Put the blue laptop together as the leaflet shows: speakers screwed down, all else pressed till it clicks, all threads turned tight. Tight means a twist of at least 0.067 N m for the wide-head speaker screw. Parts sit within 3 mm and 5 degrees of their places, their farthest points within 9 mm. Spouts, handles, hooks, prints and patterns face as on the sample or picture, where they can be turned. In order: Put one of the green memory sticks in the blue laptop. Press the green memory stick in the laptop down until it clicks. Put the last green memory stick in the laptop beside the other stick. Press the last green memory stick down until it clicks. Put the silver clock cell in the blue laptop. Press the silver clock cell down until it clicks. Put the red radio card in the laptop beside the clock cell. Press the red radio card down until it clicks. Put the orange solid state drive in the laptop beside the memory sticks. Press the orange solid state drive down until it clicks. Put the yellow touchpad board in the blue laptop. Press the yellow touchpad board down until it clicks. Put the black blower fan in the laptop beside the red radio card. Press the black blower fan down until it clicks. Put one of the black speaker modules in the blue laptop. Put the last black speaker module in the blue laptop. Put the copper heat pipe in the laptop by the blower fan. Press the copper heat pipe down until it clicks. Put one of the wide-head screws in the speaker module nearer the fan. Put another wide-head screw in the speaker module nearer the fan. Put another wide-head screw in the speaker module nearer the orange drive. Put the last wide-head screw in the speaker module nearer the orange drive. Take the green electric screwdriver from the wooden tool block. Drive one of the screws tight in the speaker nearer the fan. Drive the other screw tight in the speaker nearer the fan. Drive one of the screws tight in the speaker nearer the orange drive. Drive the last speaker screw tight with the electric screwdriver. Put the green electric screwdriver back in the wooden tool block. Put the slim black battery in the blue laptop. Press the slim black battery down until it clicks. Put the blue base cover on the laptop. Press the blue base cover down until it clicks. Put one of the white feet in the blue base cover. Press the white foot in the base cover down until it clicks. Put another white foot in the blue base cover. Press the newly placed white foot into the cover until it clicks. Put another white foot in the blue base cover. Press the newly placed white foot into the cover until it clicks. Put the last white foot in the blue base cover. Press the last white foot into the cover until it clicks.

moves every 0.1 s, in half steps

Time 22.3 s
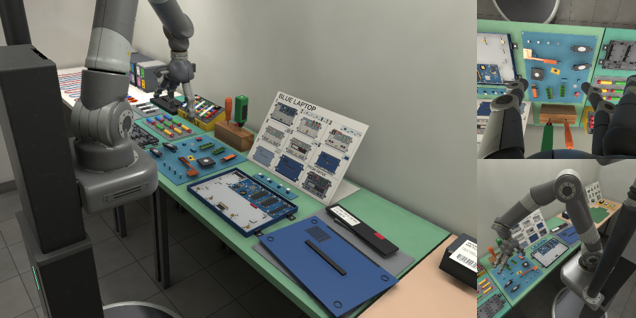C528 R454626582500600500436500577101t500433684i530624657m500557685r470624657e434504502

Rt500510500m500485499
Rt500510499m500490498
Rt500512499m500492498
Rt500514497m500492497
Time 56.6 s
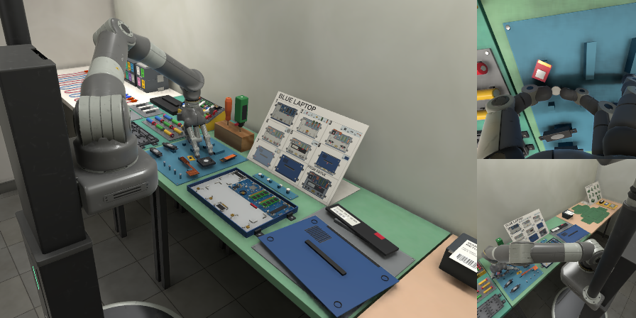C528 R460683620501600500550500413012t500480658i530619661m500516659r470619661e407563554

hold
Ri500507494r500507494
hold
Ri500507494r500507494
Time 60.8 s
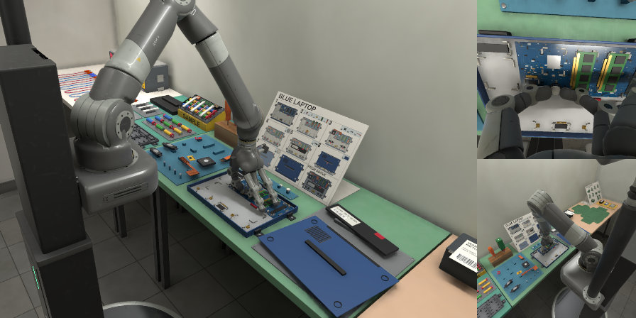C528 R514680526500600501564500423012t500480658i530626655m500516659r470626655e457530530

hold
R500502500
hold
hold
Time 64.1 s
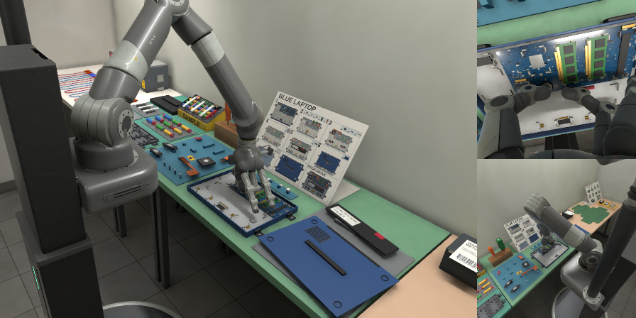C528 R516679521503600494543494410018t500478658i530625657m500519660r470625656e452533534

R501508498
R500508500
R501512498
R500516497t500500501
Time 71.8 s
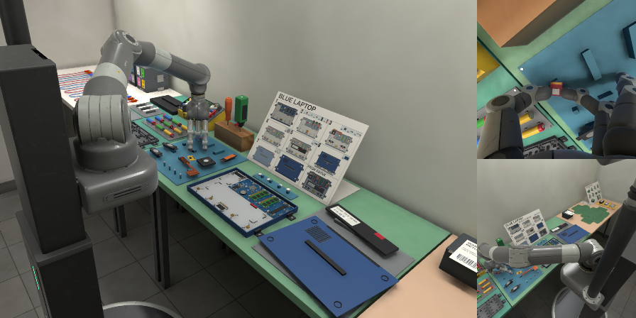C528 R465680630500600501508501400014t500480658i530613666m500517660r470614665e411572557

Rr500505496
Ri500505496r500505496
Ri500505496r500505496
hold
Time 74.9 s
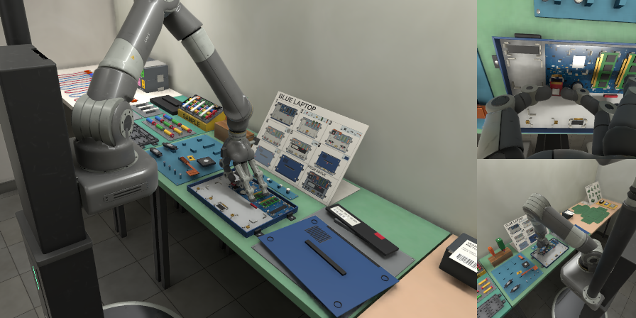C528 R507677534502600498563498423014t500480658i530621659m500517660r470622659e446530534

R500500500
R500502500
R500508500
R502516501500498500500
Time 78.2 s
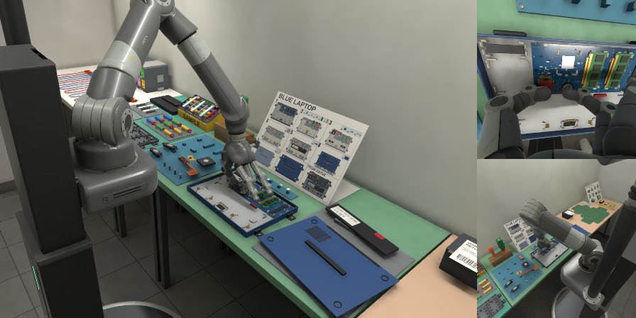C528 R510679531509599490564487424018t500479656i530625657m500520660r470624657e442534538

R501520496t500498502
R502522494t500497504
R504524495498500499500
R504528495t500496507
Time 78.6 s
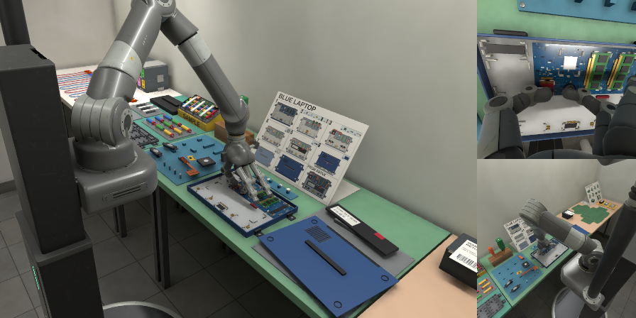C528 R510681531509599491564488424017t500480653i530625657m500520660r470624657e443535539

R505530494t500495508
Rt500494509
Rt500493510
Rt500492511
Rt500492512m500500501
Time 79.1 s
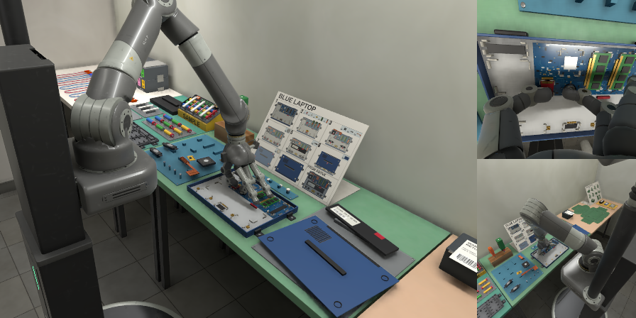C528 R510681531508599492564488424017t500481653i530625657m500520660r470624657e444534538

R505526494t500491513
R506514492t500490513
R506500492t500488513
R504480495
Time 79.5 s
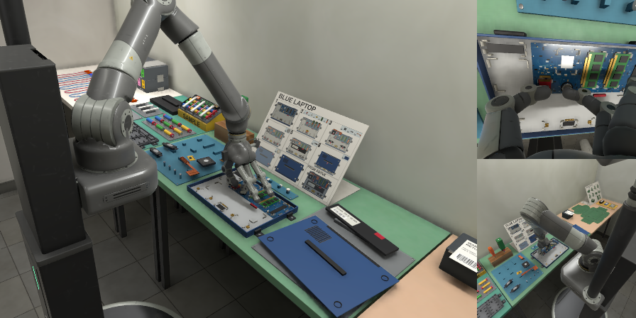C528 R511678530509599491564487424021t500476661i530625657m500520661r470624657e443533537

R500464497t500490508
R497462500t500497501
R497470500t500505494
R500486500t500507492
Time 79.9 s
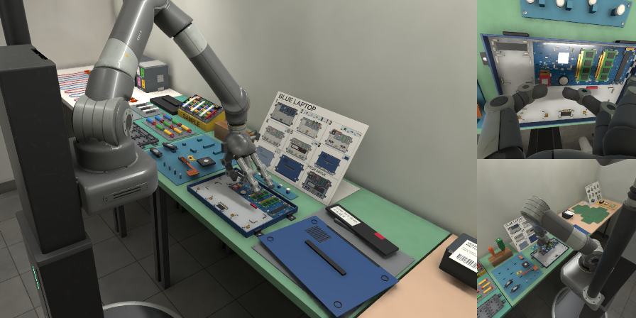C528 R510671530509599490564486424024t500473663i530625657m500520661r470624657e438530536

Rt500506494
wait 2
R501500498t500501499
hold
R504500498
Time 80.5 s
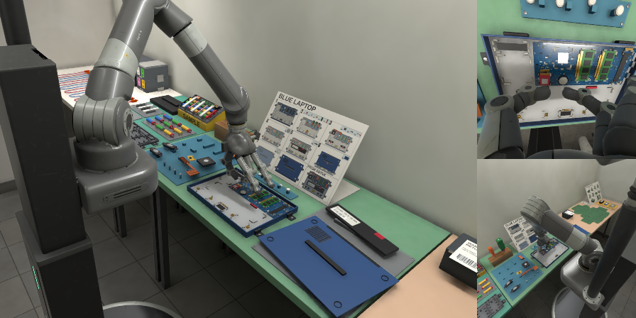C528 R510671530509599489564486424020t500477658i530625657m500520661r470624657e437530536

hold
hold
hold
R498500506499488502500t500498500m500502500
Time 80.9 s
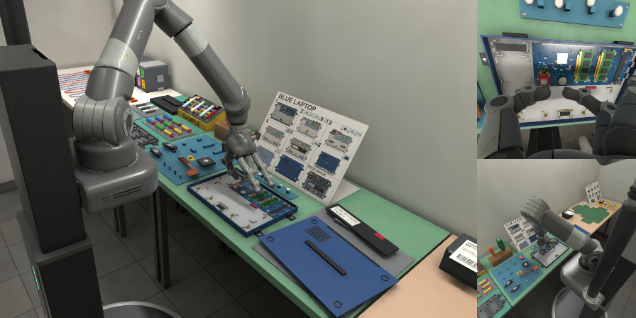C528 R511671530509599489564486424019t500478658i530625657m500520661r470624657e438530536

R496500515498474503500
R495500526498458506500
R493500535497444508500
R494498541497436508500
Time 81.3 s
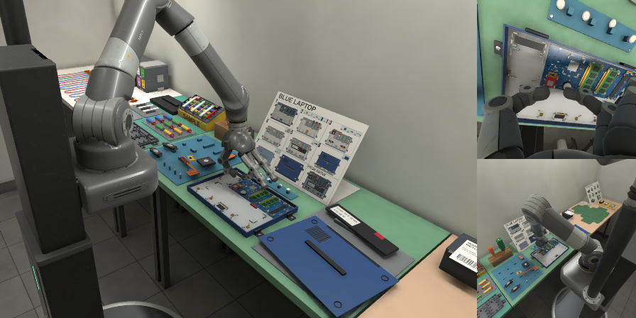C528 R510671535509599490584488448023t500476658i530625657m500522661r470624657e439528534

R494498541498434509500
R494498541498434509500
R494498541498434506500
R492500542498434506500e512496494
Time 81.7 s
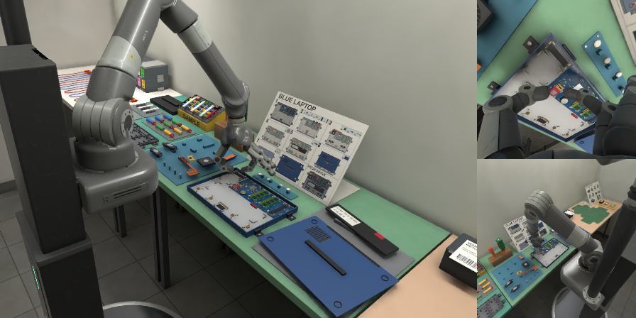C528 R508671544507599492600492497023t500476658i530625657m500522661r470624657e443526531

R491500541498434509500e515498494
R492500539499434507500
R494500541499434507500
R494498541498434506500
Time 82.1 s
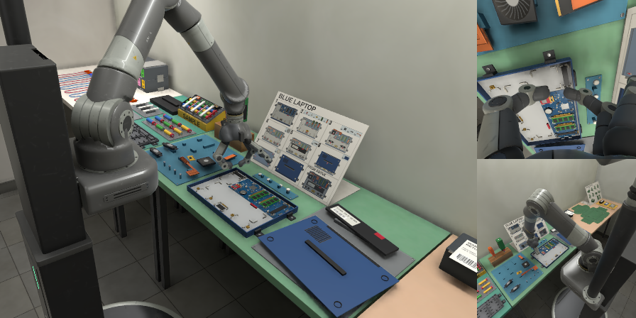C528 R506671554505600494588498547023t500476658i530625657m500522661r470624657e447525529

R494500541499434504500
R492500542501434506500
R494500541501434506500
R492500539499434504500
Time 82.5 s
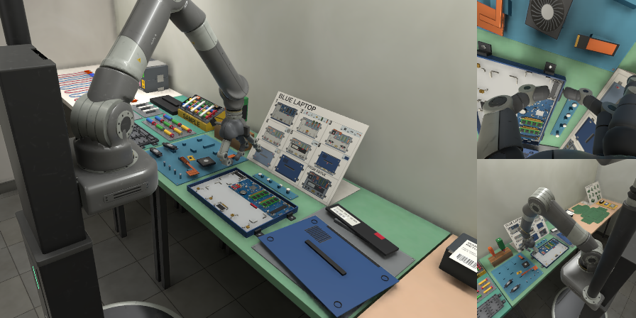C528 R505671562504600495559501581023t500476658i530625657m500522661r470624657e452526528

R491500541499434504500
R492502542501434506500
R494502541502434504500
R494502541502434504500
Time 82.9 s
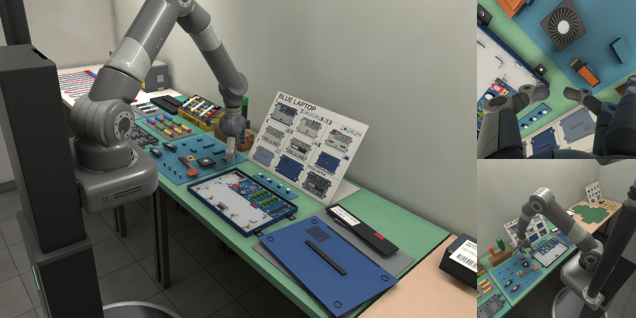C528 R503671571503600497510503599023t500476658i530625657m500522661r470624657e457527527

R492502539502434504500e518512504
R492504539500434503500e518514504
R491504541502436501500e522514502
R495504536503442502500e520512500
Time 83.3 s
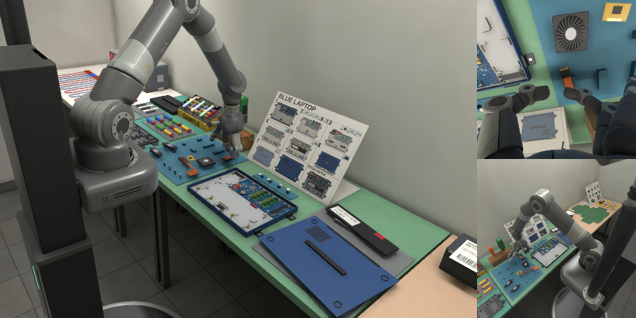C528 R501672581501600499455502589023t500476658i530625657m500522661r470624657e461530527

R495504529503450502500e517512501
R497502520502464501500e513510500
R499502514500478500500e510506500
R498502506500490500500e506502499
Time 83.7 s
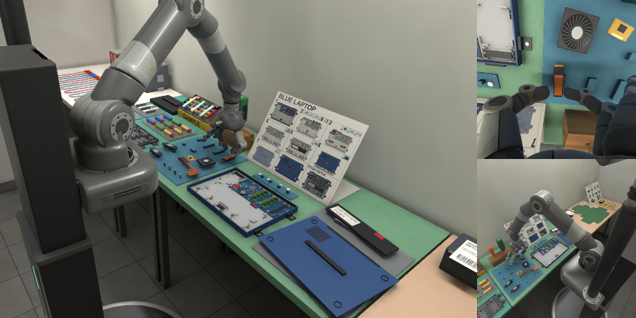C528 R500672586501600500431501572023t500476658i530625657m500522661r470624657e464532528

R499500502e501500498
Re498498499
hold
R500504500
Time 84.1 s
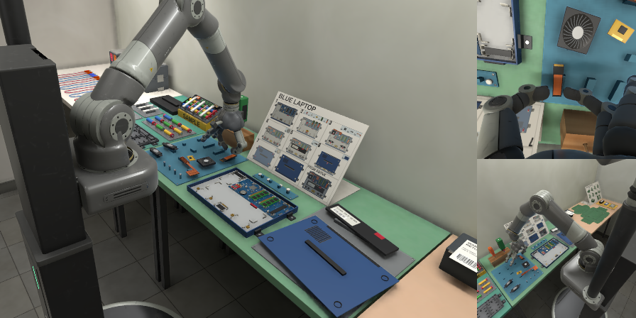C528 R500672587500600500430500571023t500476658i530625657m500522661r470624657e464532528

R500518500
R499532502502500501500
R499536502
R499530502
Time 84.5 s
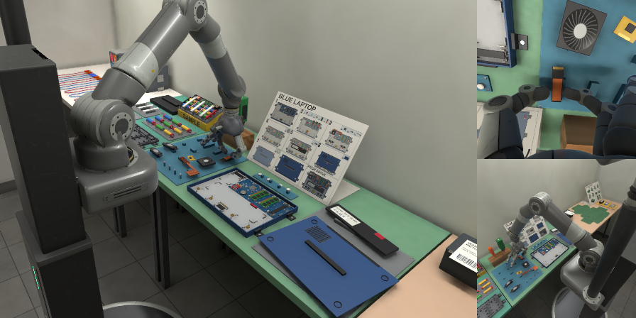C528 R500678587500600500430500571023t500476658i530625657m500522661r470624657e466536529

R497516500
hold
hold
hold
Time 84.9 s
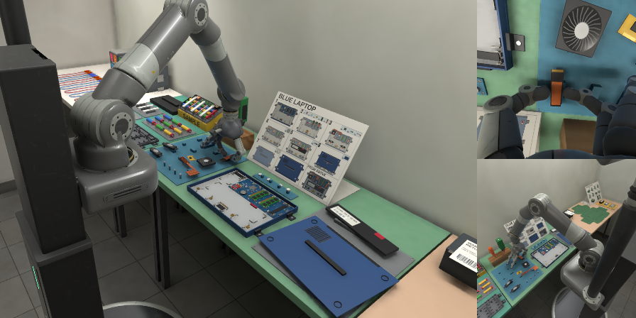C528 R500680587500600501430499571023t500476658i530625657m500522660r470624657e466537530

Rt500505500m500496500
Rt500506500m500495500
Rm500495500
Rt500504500m500495500
Rt500499499m500498499
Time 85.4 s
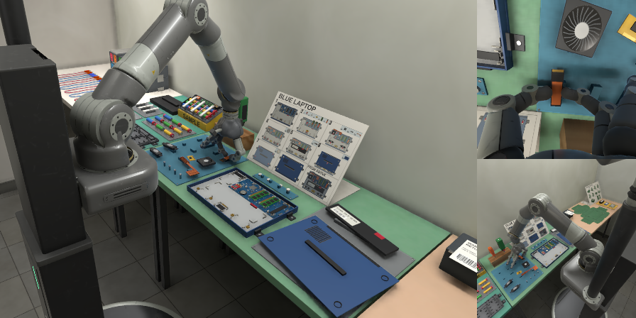C528 R500680587500600501430499571015t500481658i530625657m500518661r470624657e466537530

Rt500500498i500497503m500495497r500498502
Rt500502497i500493506m500493495r500495505
Rt500504497i500493506m500493496r500492506
Rt500505498i500492506m500493497r500492506
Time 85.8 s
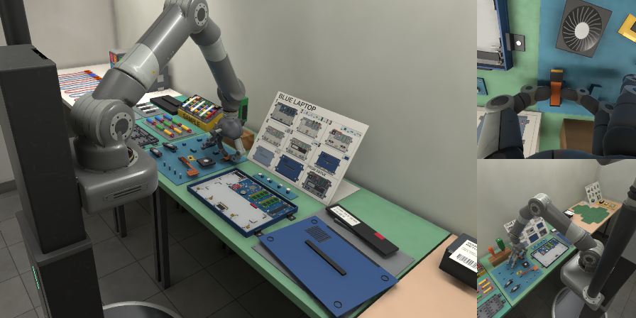C528 R500680587500600501430499571015t500479657i530619662m500517659r470620661e466537530

Ri500492506r500492506
Ri500492506r500492505
Ri500492505r500492505
Ri500492505r500492505
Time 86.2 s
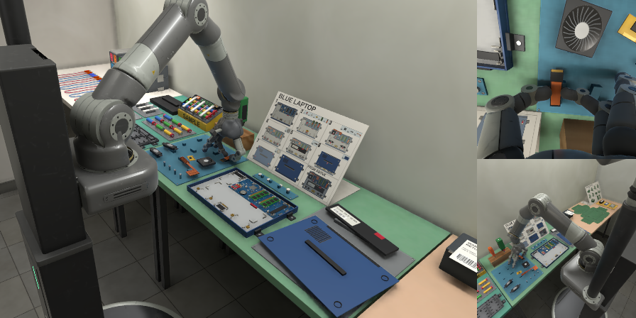C528 R500680587500600501430499571014t500480658i530610669m500517660r470609668e466537530

Ri500492505r500492505
Ri500492504r500492504
Rr500492504
Ri500496502r500493504
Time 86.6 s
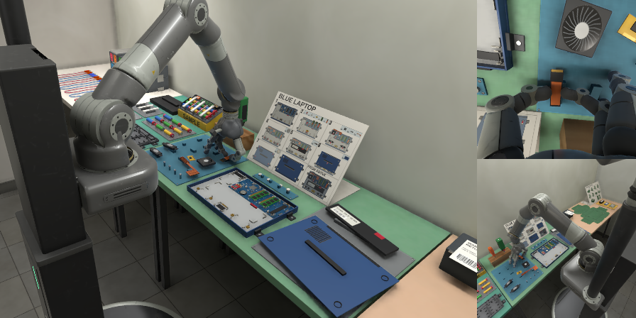C528 R500680587500600501430499571014t500480658i530601674m500517660r470600673e466537530

R500500500i500494503r500495503
R500500500
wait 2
Ri500506497r500506497
hold
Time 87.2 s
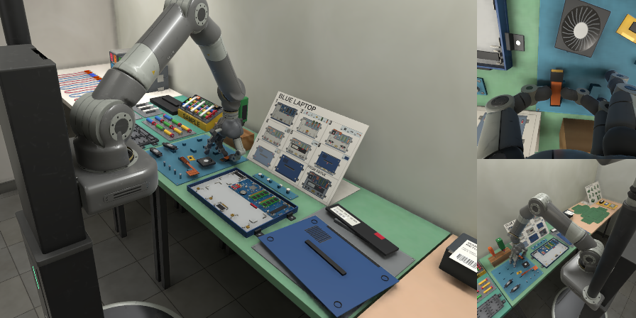C528 R500680587499600501430499571014t500480658i530598675m500517660r470598675e467537530

hold
Ri500506497r500506497
Ri500505497r500506497
Ri500505497r500505497
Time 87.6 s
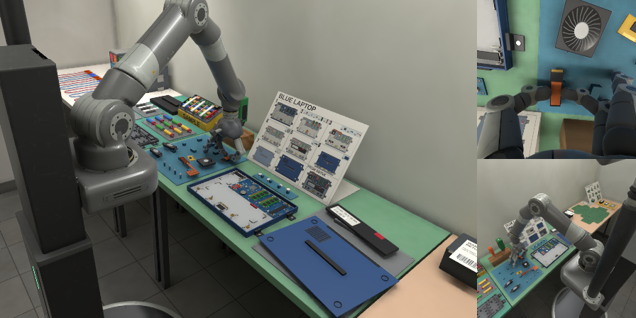C528 R500680587500600501430499571014t500480658i530606671m500517660r470605671e466537530

Ri500505497r500505497
Ri500505496r500505496
hold
hold
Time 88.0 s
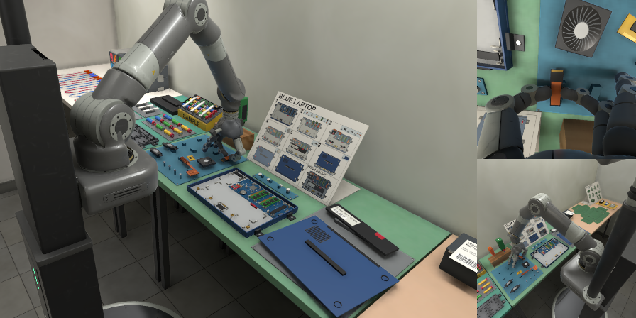C528 R500680587500600501430499571014t500480658i530611668m500517660r470611668e466537530

R502484497500504500500
R506470489500512500500
R515470471500532500500
R523478454500550500500
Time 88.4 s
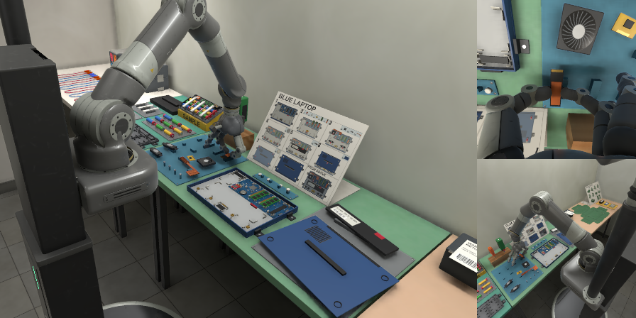C528 R501675584500600501439500579014t500480658i530612666m500517660r470612666e465533528

R527482445500560500500
R528484441500562500500
R529486439498564499500
R531490441497564500500
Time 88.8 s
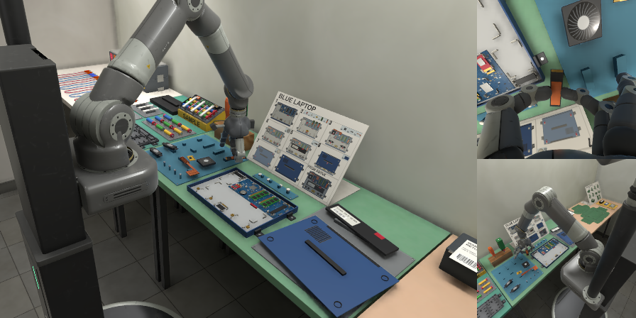C528 R507672573501600501476499597014t500480658i530612666m500517660r470612666e464528523

R530492442497564500500e489488494
R530496442498564499500e491490495
R530496442498564499500e495492494
R531498441498564499500e498494493
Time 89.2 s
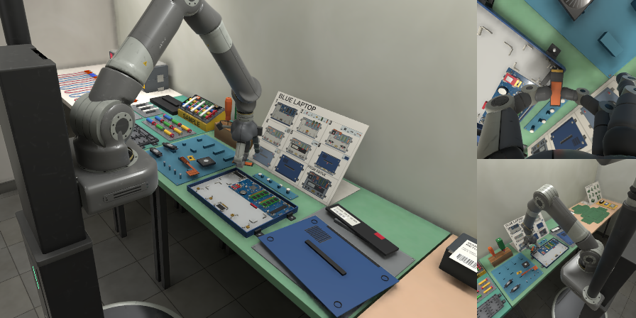C528 R514671558501600499532500595014t500480658i530612666m500517660r470612666e462526522

R528500441501562498500e499496494
R530500442501564498500
R530500442498564499500
R531500441498564499500
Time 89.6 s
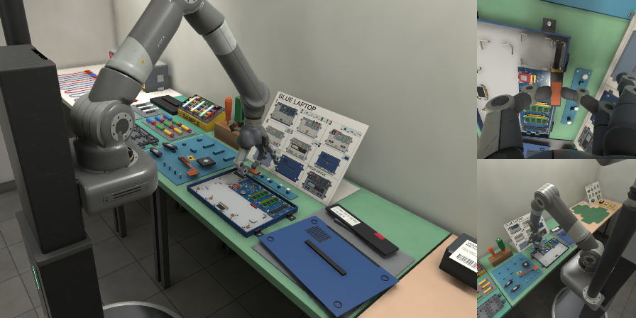C528 R520670547502600499569500572014t500480658i530612666m500517660r470612666e463525521

R528500441500564497500
R528500441500562497500
R530500442500562497500
R531502441500564497500
